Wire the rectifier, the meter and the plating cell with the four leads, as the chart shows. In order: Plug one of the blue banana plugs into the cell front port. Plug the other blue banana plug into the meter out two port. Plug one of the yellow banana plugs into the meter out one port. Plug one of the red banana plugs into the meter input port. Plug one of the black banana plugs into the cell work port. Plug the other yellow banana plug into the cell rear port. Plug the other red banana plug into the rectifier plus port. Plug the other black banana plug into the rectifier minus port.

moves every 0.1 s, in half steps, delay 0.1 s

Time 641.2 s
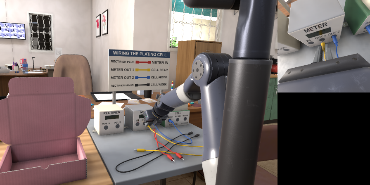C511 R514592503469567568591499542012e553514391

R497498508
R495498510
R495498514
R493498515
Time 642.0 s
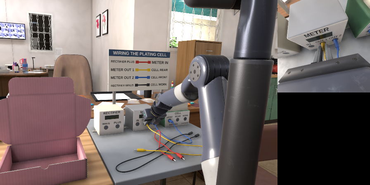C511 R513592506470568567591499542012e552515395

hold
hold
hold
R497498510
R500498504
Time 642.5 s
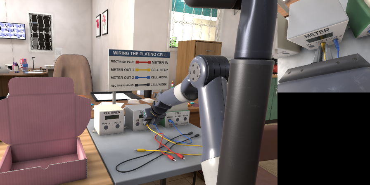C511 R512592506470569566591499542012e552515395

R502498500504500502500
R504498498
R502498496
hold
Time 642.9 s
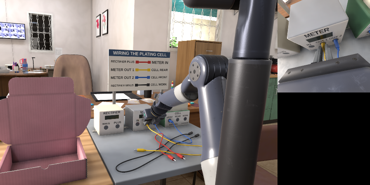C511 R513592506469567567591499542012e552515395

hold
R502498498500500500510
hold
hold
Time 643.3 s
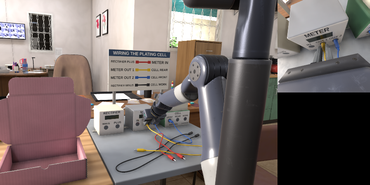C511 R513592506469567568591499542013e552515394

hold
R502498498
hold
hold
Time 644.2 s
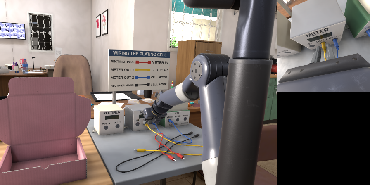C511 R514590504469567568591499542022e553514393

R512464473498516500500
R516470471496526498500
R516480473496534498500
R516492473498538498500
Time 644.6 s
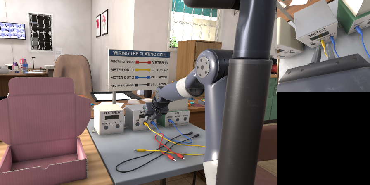C511 R516583498480568570596499529022e554511385

R516498473498538498500
R516498473496538500500
R516500473496540500500
R516502473498540500500
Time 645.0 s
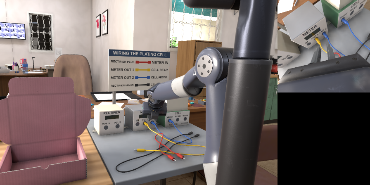C511 R520583493500570571600499500022e553510380

R516500473498538500500
R516500473496538500500
R516502473496540500500
R518502473496538502500
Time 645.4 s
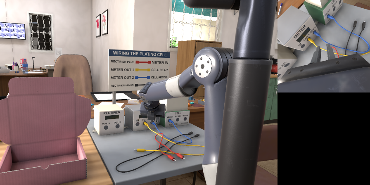C511 R523583487520572566596499471022e551510380

R516500471496538502500
R516500471496538502500
R516502471496538502500
R518502471496538502500
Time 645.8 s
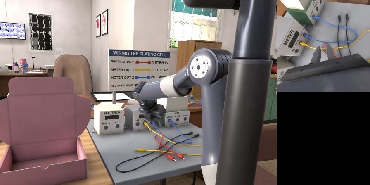C511 R526583481535574557586500448022e549511381

R516500471496540502500
R516500471498538502500
R516500471498538502500
R516502469498538502500
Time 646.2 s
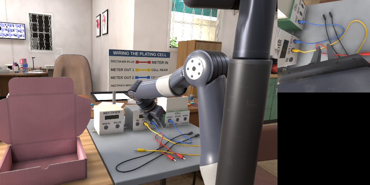C511 R530584474549576542564500424022e546512384

R516502471498538502500
R516500471498538504500
R516500469498538504500
R516500469498538504500
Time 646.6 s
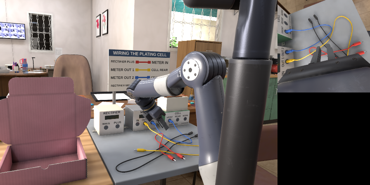C511 R533584468557578525540500408022e545513386

R516502471498538504500
R516502471498538504500
R516502469498538502500
R514500469500538502500
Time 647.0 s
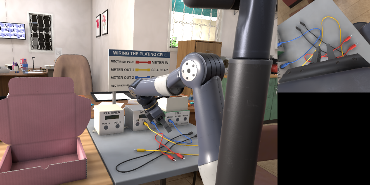C511 R536585461559580507512500401022e545514388

R514500469500538504500
R514500469500538504500
R516500469500540504500
R514500469502538504500
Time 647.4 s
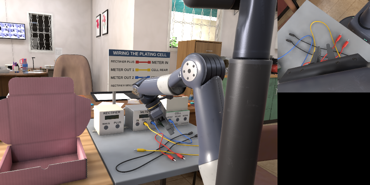C511 R539585454557582490483500401022e546514390

R514500469502538504500
R514502469502538504500
R514502469500538504500
R512502469500536504500
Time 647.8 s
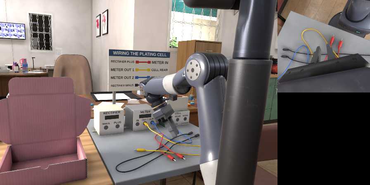C511 R542586448549584476455500411022e548514389

R512504469502538502500
R512508471504538502500
R512512473502536504500
R510514475502536504500
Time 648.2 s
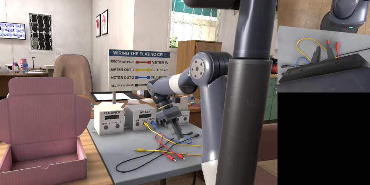C511 R544587442540585466435500424022e551513388

R509512479502530502500
R505508486502522500500
R503506492502514500500
R502504496
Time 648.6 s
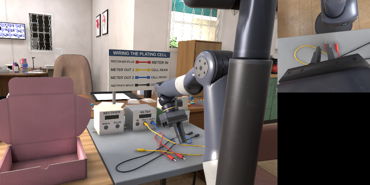C511 R546590438529586459418500442022e554512386

R500500498500502502500
hold
R502500500
R502500500
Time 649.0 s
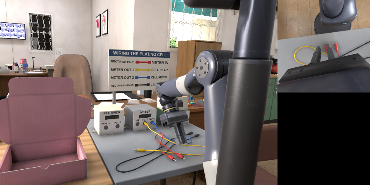C511 R546590437528587459417500444022e554512386

hold
hold
R496514500500502500500
R492530501500506500500
R492540501
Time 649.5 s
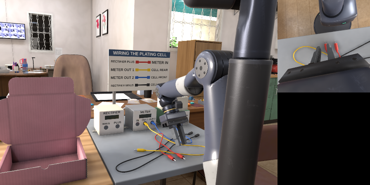C511 R546592437528587458417500445022e554512387

R494542500500504500500
R498536498
R500526498
R500514500
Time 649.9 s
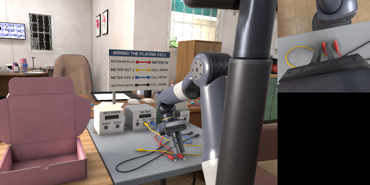C511 R544600437527586457415500447022e553513391

R500506500
hold
hold
R502500500500500500478
hold
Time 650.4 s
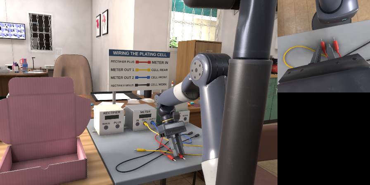C511 R544602438527586457415500447022e552514391

hold
hold
hold
hold
R500488500
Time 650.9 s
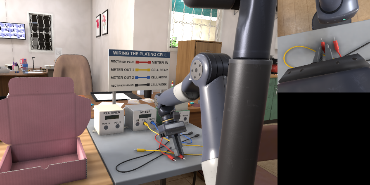C511 R544602438527586457415500447012e552514391

R500476500
R500458500502496500500
R498446504500490500500
R497446508500480500500
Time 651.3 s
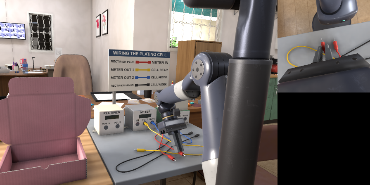C511 R544597438527587458416500446012e553513389

R493456515500470500500
R489474519498464500500
R488490525498460500500
R488498525500460500500
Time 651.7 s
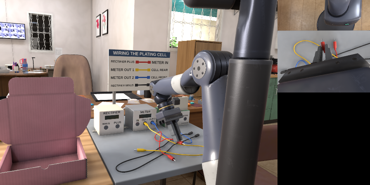C511 R543588441535587464429500430012e552512387

R488500525502462500500
R486500525500462500500
R486500525500460500500
R486500527500460500500
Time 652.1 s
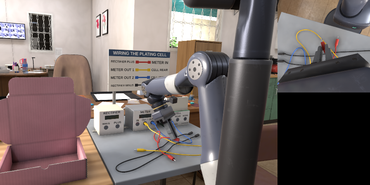C511 R539588446544586476453500412012e549513388

R486500525500462500500
R486500525500462502500
R486500525500462502500
R486500527500460500500
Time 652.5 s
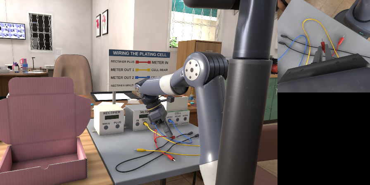C511 R536588452549586490480500402012e547513388

R484500527500460500500
R484500525500460500500
R486500525500462500500
R484500525500462502500
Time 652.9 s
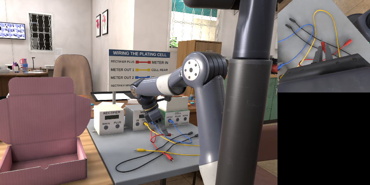C511 R532588458550586505511500401012e546513387

R484500525500462502500
R484500525500460500500
R484500525500460500500
R484500527500460502500
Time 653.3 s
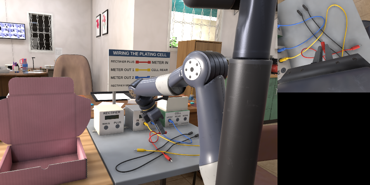C511 R529588463547586519539499408012e546513385

R484500525500462502500
R484500525500462500500
R482500525500460500500
R482500525500460500500
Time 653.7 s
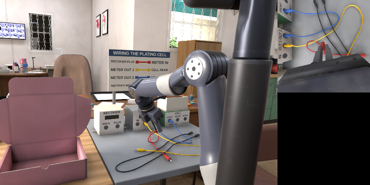C511 R525588469539586532564499423012e547512384

R484500525500462502500
R484500525500462502500
R484500523500460500500
R482500523500460500500
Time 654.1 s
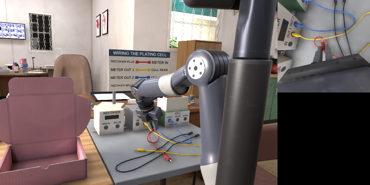C511 R520588475528587542584500446012e548512383

R482500525500462502500
R482500523500462502500
R484500523500462500500
R484500523500460500500
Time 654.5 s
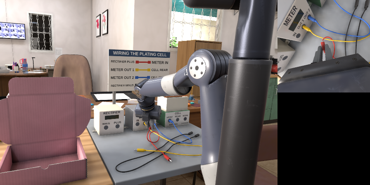C511 R516588480514586548596500472012e549512383

R482500523500460502500
R482502523500460502500
R482504523500462500500
R482508523500462500500
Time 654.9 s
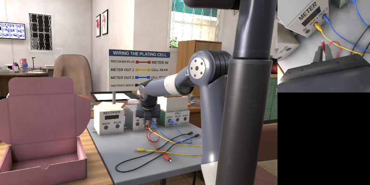C511 R512589485499586550600500502012e550512385

R483512521500462502500
R485516519500464502500
R485516519500468500500
R487510517500476500500
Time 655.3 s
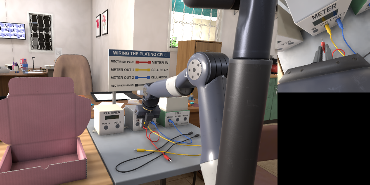C511 R508591490485586548595500530012e549514390

R491506517500486500500
R493502517500492500500
R493500515
R497500510
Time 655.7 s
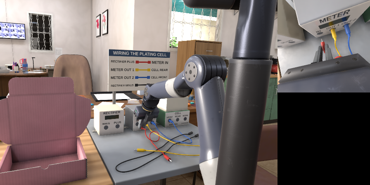C511 R506593494479587546591500542012e549515394

R498498506
hold
R500500500
hold
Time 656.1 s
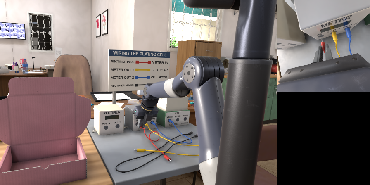C511 R505593496479587546591500542012e548516396

hold
hold
R498496506
R497496510502500502500
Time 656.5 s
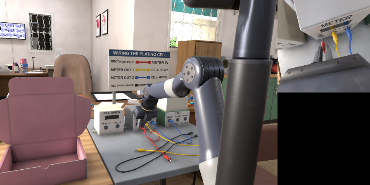C511 R505593496479587546591500542012e548516396

R497498512
R497498510
R497498510
R495498514
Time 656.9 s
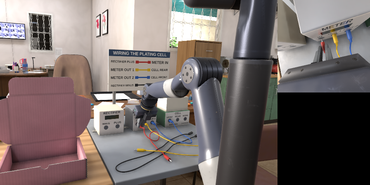C511 R504593498479587545591500542012e547517397

R491498521
R490498525
R488498529
R488498531
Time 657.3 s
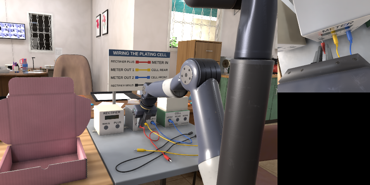C511 R504593499480588544591500542013e547518399

R488498529
R488498525
hold
hold
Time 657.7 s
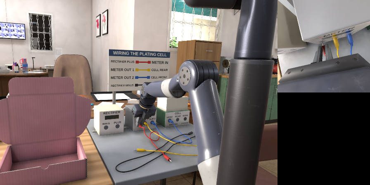C511 R503593501480588544591500542012e546519401

hold
R495498510
R498498504
R502498498
R504498494
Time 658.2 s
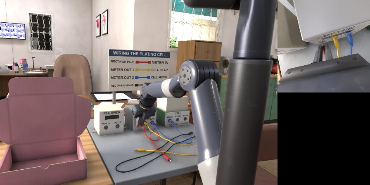C511 R503593501479587545591500542012e546519400

R503496492500500500500
hold
hold
hold
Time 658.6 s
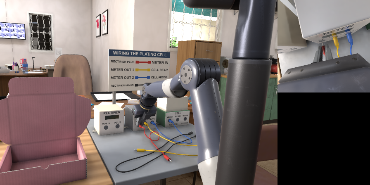C511 R503593500479586546591500542012e547518399

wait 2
R500498502
R500496504
R498498504
R498498504
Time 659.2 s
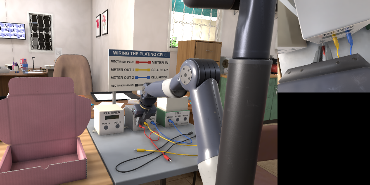C511 R503592500479586546591500542012e547518399

R498498504
R500498504
hold
hold
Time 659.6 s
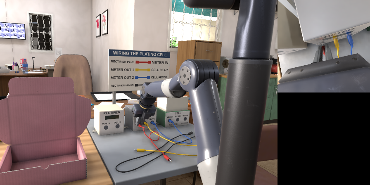C511 R502593501479586546591500542012e546518400

R500500502
R498500506
R497500508
R497500510
hold
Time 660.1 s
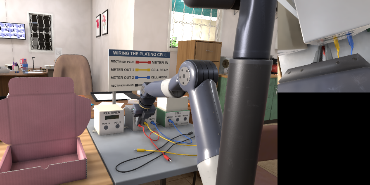C511 R502593502479587546591500542012e546519401

hold
hold
R496500506
R497500510
R497500510
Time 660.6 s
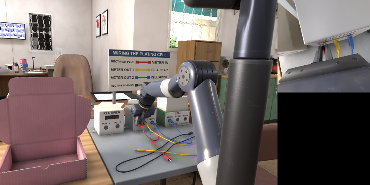C511 R502592503479587545591500542012e546519402

hold
hold
R498500504
R500500500502500502510
R502500498502500500507
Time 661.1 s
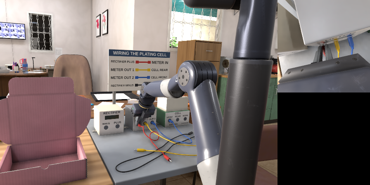C511 R502592503479587545591500542012e545520402

R502500498
hold
hold
hold
R505502490
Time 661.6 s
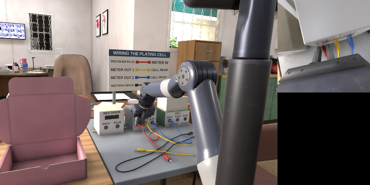C511 R502593503479586546591499542019e546519401

R509504483
R507502487
hold
hold
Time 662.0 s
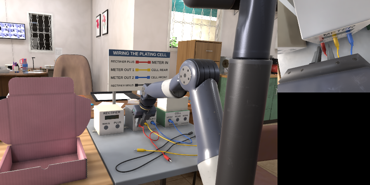C511 R503594500479586546591499542019e546518400

R500498498500500500481
hold
hold
hold
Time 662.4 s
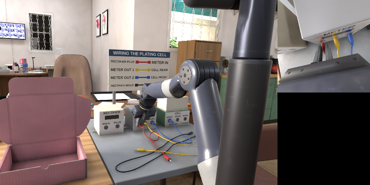C511 R503594500479586546591499542012e546518399

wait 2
R500498502
R498498506
R497500510
R495500514
